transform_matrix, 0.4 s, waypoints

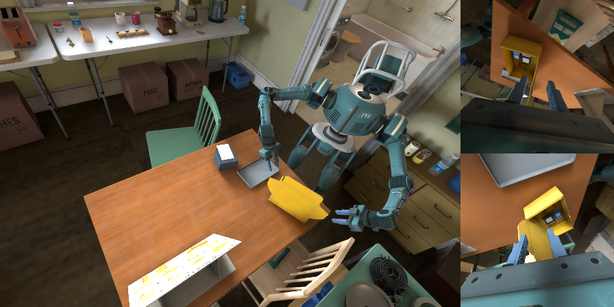R 551 -182 211, 4 50 -87, -95 29 12, 40. L 599 193 216, -6 -59 -81, 100 2 -8, 40. Base. Camera 1362 -53 1147, -59 -28 -76, -58 80 16
right matrix: -0.311 -0.949 0.045 0.551 -0.816 0.291 0.499 -0.182 -0.487 0.119 -0.865 0.211; gripper: 0.040
left matrix: -0.064 0.996 -0.058 0.599 0.808 0.018 -0.589 0.193 -0.585 -0.085 -0.806 0.216; gripper: 0.040
base: 0.000 0.000 0.000

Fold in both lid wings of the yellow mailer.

right matrix: -0.010 -0.999 -0.048 0.605 -0.807 -0.020 0.591 -0.195 -0.591 0.045 -0.806 0.217
left matrix: -0.065 0.996 -0.058 0.599 0.808 0.018 -0.589 0.194 -0.586 -0.085 -0.806 0.216
